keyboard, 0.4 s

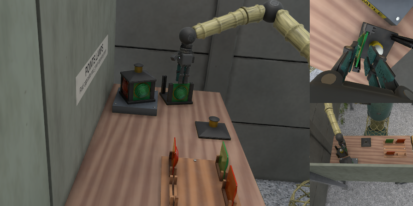R 190 578 1596, -1 100 0, -26 -1 96, 26. Base. Camera 1572, 3 41 91, 100 -8 0

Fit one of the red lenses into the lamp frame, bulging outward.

> d9 r42 s66 q4 z4
